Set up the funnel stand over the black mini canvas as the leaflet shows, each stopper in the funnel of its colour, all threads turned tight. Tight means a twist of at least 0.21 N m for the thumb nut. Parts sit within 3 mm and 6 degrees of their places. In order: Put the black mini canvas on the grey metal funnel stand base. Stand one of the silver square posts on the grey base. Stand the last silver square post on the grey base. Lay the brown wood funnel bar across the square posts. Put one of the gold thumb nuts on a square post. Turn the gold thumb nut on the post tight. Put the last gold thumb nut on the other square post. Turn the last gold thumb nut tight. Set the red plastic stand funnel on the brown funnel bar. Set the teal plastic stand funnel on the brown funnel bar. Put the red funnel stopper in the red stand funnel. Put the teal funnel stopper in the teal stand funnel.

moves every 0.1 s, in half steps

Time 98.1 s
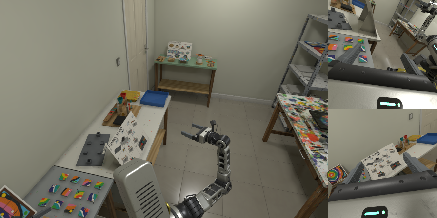C533 R540678474420509559560514579110e594742426 L384726371559523577581481444110e391759288

hold
L500484500
L500456500
L500428500
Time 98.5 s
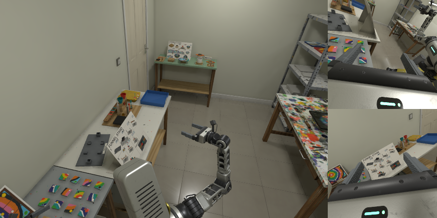C533 R540678474420509559560514579110e594742426 L384720371559523577581481444110e389756288

L500408500
L500398500
L500398500
L500412500
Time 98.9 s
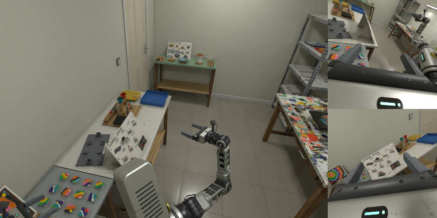C533 R540678474420509559560514579110e594742426 L384699371559523577581481444110e382740288

L500432500
L500458500
L499482501
hold
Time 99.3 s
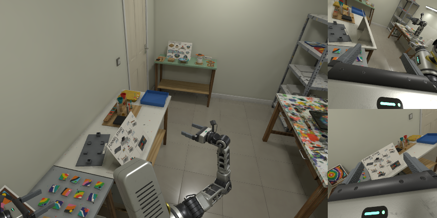C533 R540678474420509559560514579110e594742426 L384691371559523577581481444110e380732288

hold
hold
R500496500 L500496500
R500486500e500486500 L500486500e501486499
R500474500e500474500 L500474500e501472496
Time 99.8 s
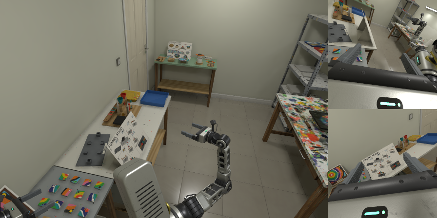C533 R540676474420509559560514579110e594741426 L384690371559523577581481444110e380731289

R500462500e500462500 L501460499e500462500
R500452500e503452500 L500452500e499456504
R500448500e503448500 L500448500e499452504
R500452500e503452500 L500452500e499452501
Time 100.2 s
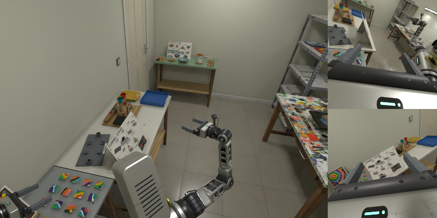C533 R540668474420509559560514579110e594731426 L384681371559523577581481444110e380721289

R500460500e500460500 L500460500e500458500
R500458500e500458500 L500458500e500460500
R500458500e500458500 L500458500e500458500
R500458500e500460500 L500460500e500458500
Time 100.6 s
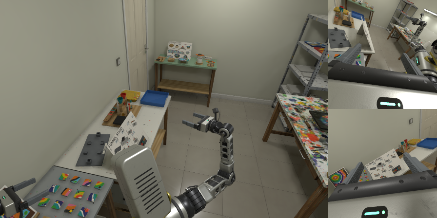C533 R540657474420509559560514579110e594721426 L384671371559523577581481444110e380712289

R500462500e499462501 L499462501e500460500
R500462500e500464500 L500462500e500462500
R500464500e499464499 L500464500e501464499
R501458499e500458500 L500458500e500458500
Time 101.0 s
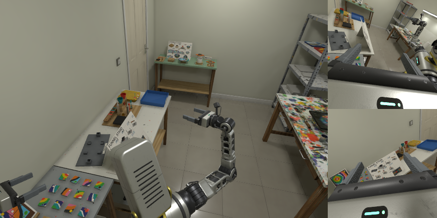C533 R540650474420509559560514579110e594713426 L384663371559523577581481444110e380703289

R500460500e500460500 L500458500e500458500
R500466500e497468500 L500466500e503464497
R500478500e494480500 L500478500e504472493
hold
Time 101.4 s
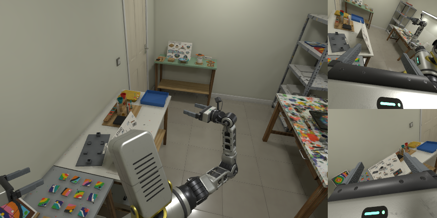C533 R541641474420509559560514579110e594706426 L384655371559523577581481444110e380695288

hold
hold
hold
hold
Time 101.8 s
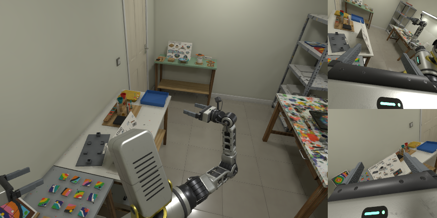C533 R541641474420509559560514579110e594706426 L384655371559523577581481444110e380695288

R500498500 B500500498
B500500491
B500500481
B500500470
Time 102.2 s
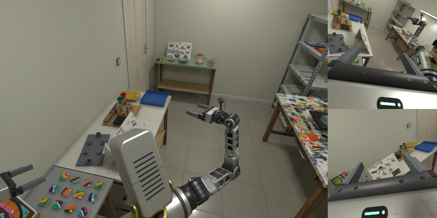C533 R546641473422509562563514576110e596706424 L385655375562523575578481441110e379695292

R503500500 B500500461
L500500503 B500500452
B500500444
B500500437
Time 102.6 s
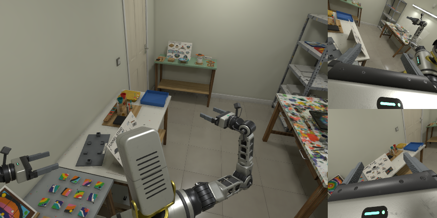C533 R563641466431509572572514568110e607706410 L391655390571523566570481431110e374695310

R501500498 B500500431
L502498501 B500500426
B500500423
B500500421
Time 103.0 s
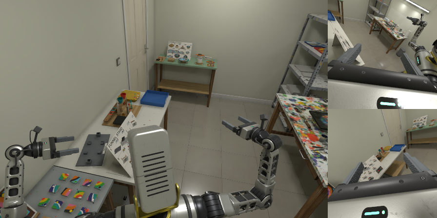C533 R594641446451509587587514548110e621706385 L409655416586523547551481416110e372695338

B500500420
B500500420
B500500422
B500500425
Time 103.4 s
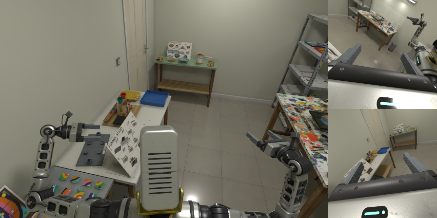C533 R617641422473509596596514526110e629706355 L430655436594523525529481406110e376695370

B500500430
B500500435
B500500442
L498500500 B500500450
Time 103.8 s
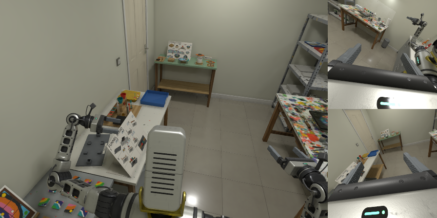C533 R631641398492509599599514507110e631706330 L451655448597523507511481402110e385695394

B500500458
L498500498 B500500467
R500500502 B500500477
B500500488
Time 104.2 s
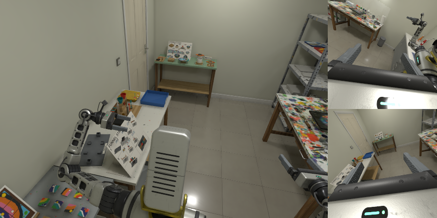C533 R637641387501509600599514498110e629706316 L461655452597523498502481402110e392695406

R499500504 L498500500 B501500496
B505500500
L498500500 B511500501
R500500502 B517500500
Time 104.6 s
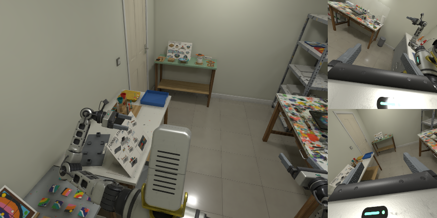C533 R637641389501509600599514498110e630706318 L461655454597523498502481402110e393695408

B523500500
B529500500
B534500500
B539500499
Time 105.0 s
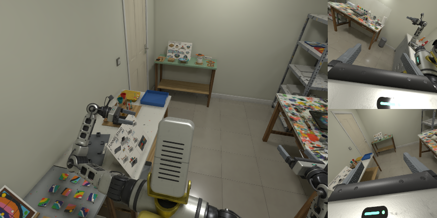C533 R642641402501509600599514498110e634706329 L466655467597523498502481402110e397695419

B544500499
B549500500
B554500500
B558500500
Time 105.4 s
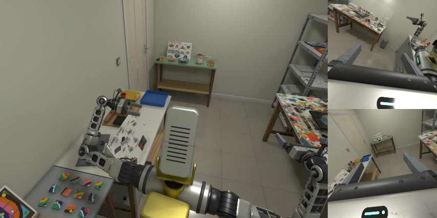C533 R649641422501509600599514498110e641706348 L473655488597523498502481402110e404695439

B561500499
B564500499
B567500500
B570500500
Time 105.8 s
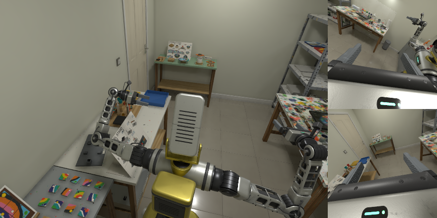C533 R658641445501509600599514498110e650706374 L482655511597523498502481402110e413695465

B571500499
B573500499
B573500500
B574500500
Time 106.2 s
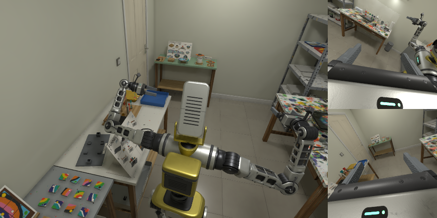C533 R670641479501509600599514498110e661706404 L494655545597523498502481402110e424695495

B574500500
B573500499
B572500499
B570500499
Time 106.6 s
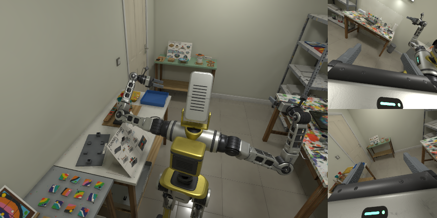C533 R681641508501509600599514497110e672706433 L505655575597523497502481402110e435695526

B568500500
B566500500
B563500500
B559500499
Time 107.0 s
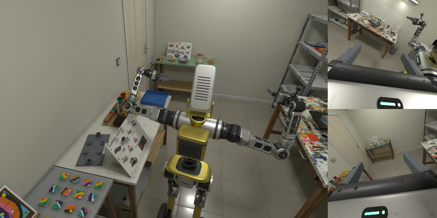C533 R689641532501509600599514497110e682706460 L514655598597523497502481402110e445695553

B555500499
B551500500
B547500500
B542500500
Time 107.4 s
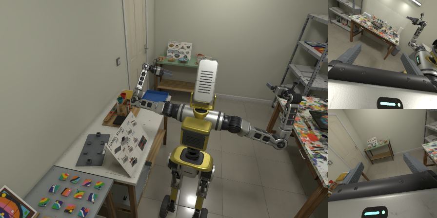C533 R697641553501510600599514497110e689706482 L522655620597523497502481402110e453695574

B537500500
B531500500
B526500500
B520500500
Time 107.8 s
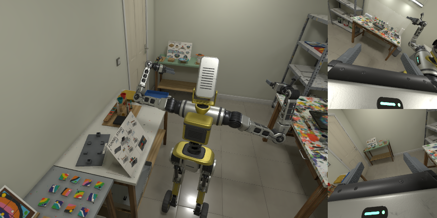C533 R702641567501509600599514497110e694706495 L527655634597523497502481402110e458695587

B514500500
B507500500
hold
hold
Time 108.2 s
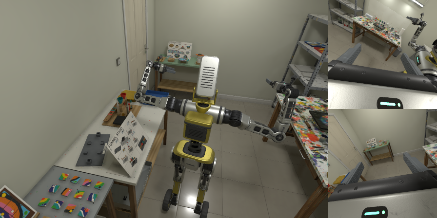C533 R703641570501509600599514497110e695706498 L528655636597523497501481402110e459695591

hold
hold
hold
E512502
E536505
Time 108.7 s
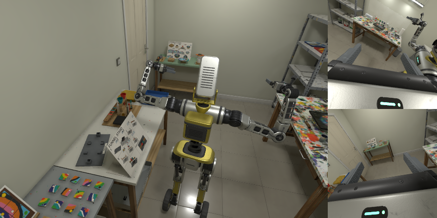C533 R703641570502509600599514497110e695706498 L528655636597523497502481402110e459695591

E568509
E600513
E626516
E643519
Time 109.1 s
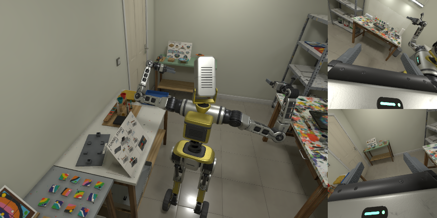C533 R703641570501509600599514497110e695706498 L528655636597523497502481402110e459695591

E647519
E640519
E620516
E591512
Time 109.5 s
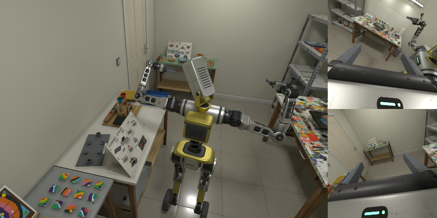C533 R703641570501509600599514497110e695706498 L528655636597523497502481402110e459695591

E556507
hold
hold
hold
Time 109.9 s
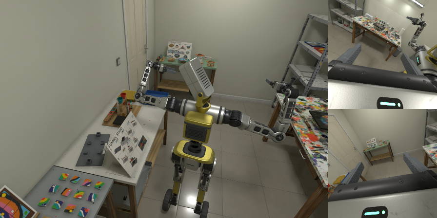C533 R703641570502509600599514497110e695706498 L528655636597523497502481402110e459695591

hold
hold
hold
L495496496498512487474
L488492489498524472500
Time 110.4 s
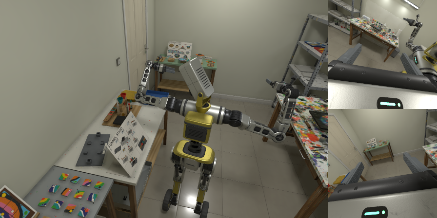C533 R703641569502509600599514497110e695706498 L527654635598516491494480402093e460696592

L474490484496536456500
L461486479495544447500
L447486476494548443500
L437486473496548442500
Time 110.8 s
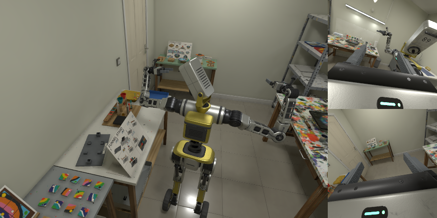C533 R703641570501509600599514497110e695706498 L517651631589478461457486411084e468709597

L426488471496548442500
L418488470495550440500
L414488472495550440500
L413490473496550442500
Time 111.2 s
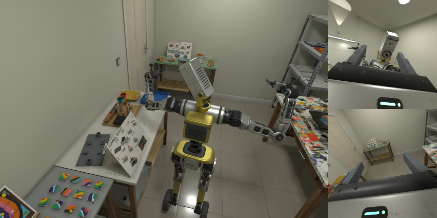C533 R703641570501509600599514497110e695706498 L500649625553444436427509432084e479720601

L410492473496550442500
L408494474495550440500
L408494477496550439500
L410496480498550441500
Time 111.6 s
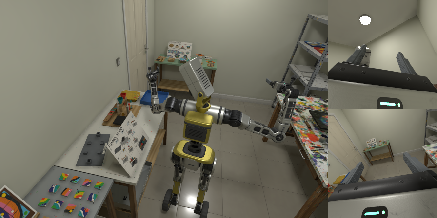C533 R703641570502509600599514497110e695706498 L480648620498430429419543460084e491729603

L409500481496550442500
L410502483496550442500
L411504484495550440500
L412506486495550440500e573510510
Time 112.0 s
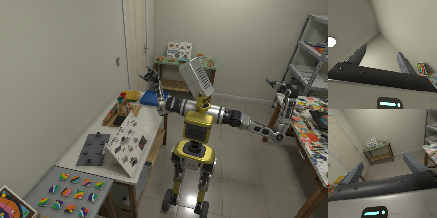C533 R703641570502509600599514497110e695706498 L461649617444440442436575485084e506735604

L413508488496550442500
L414510489496550442500
L418518491495550440500
L423530491496548442500e593426549
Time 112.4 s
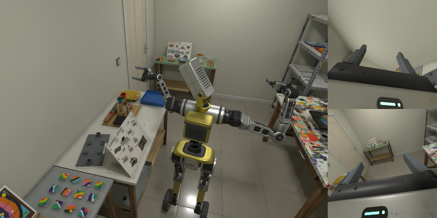C533 R703641570502509600599514497110e695706498 L442653615408473471472596499084e525730610

L431560492497546446500e580428537
L444592493496542452500e560448519
L463614496496532463500e540492494
L482626498498520477500e530534469
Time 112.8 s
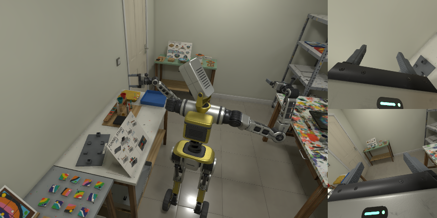C533 R703641570501509600599514497110e695706498 L432673614400503498503600500084e538721614

L491630501499512484500e531558454
L496630501499508488500e530562445
L497630500500508490500e528560439
L498630501499508488500e527552437
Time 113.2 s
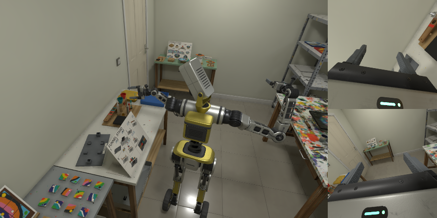C533 R703641570501509600599514497110e695706498 L431702614401511505511599499084e544734602

L498628501499508488500e522546438
L497630502499508488500e519540440
L497630502499508488500e517534444
L498628501500508490500e513528449
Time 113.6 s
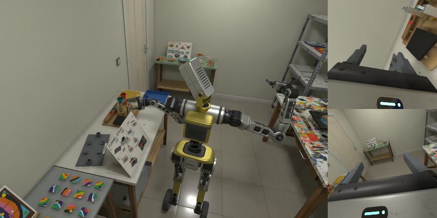C533 R703641570501509600599514497110e695706498 L430730614402519511519598498084e548743589

L498626501499508491500e508524453
L498620501499508491500e504520461
L498596501499506491500e500514473
L500566500500504493500e497510482
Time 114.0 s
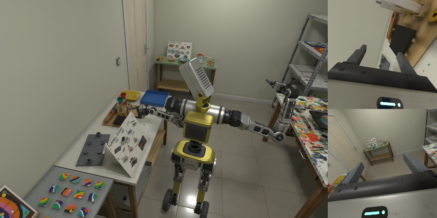C533 R703641570501509600599514497110e695706498 L430753614404525515525597496084e549747580

L500534500e499504491
L500512500499502498500e500502497
hold
hold
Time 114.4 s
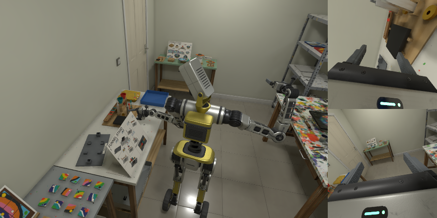C533 R703641570502509600599514497110e695706498 L430756614405526516526597495084e549748579

hold
hold
L491512504
L481526508
L475534510
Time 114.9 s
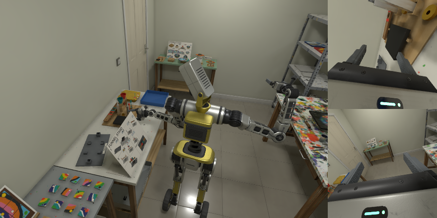C533 R703641570501509600599514497110e695706498 L428759615405526516526597495084e547748580

L475536510
L477536509
L476536507
L474528508
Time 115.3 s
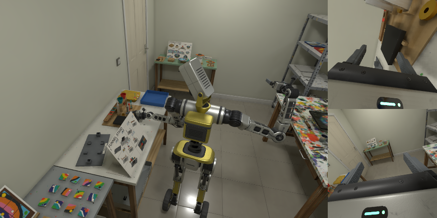C533 R703641570501509600599514497110e695706498 L423765617405526516526597495084e543749583

L471520508
L470514506
L472510505e473498514
L481506501e484496511
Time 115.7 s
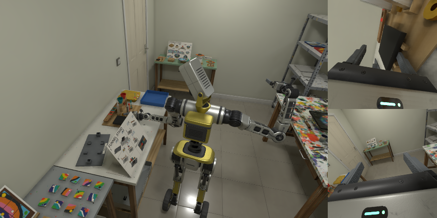C533 R703641570501509600599514497110e695706498 L417769618405526516525597495084e536749586

L494502502e495500503
Le500502500
hold
hold
L500500500
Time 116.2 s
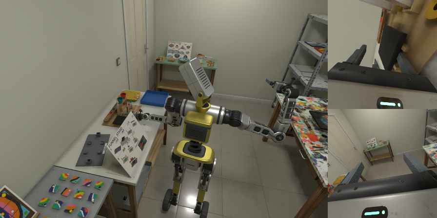C533 R703641570501509600599514497110e695706498 L415770619405526516526597495084e536749586

L499500498501500502460
L499500498501500502460
L500500500500500500460
L500500500500500500464
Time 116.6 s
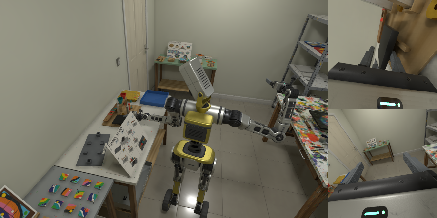C533 R703641570502509600599514497110e695706498 L415770619405525517525597496044e536749586

hold
hold
L500496500
L504476499
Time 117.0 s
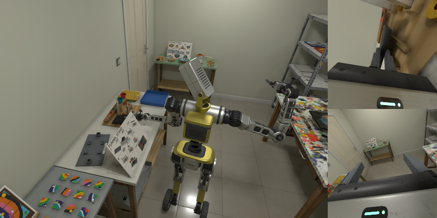C533 R703641570502509600599514497110e695706498 L415770619405525517525597496013e536749586

L509452499500500500495
L509436496500498500500
L506428491500496500500
L497412485502490499500e496492515
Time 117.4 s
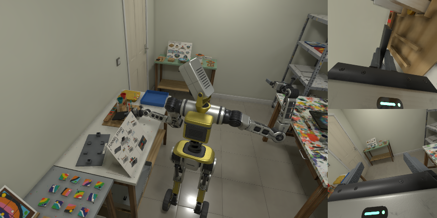C533 R703641570502509600599514497110e695706498 L417759618405526516526597496013e536750583

L490398478502486499500e486482536
L483386473502482499500e478474552
L482384471502482499500e471468559
L481382469502480499500
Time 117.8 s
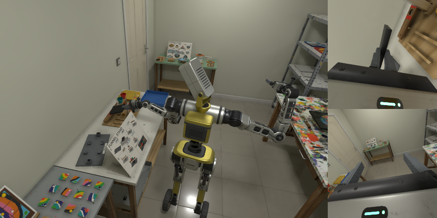C533 R703641570502509600599514497110e695706498 L414734612404528504528596501013e532745593

L480382465502478499500
L476384458503472498500
L470392450502468496500
L461404434504458495500
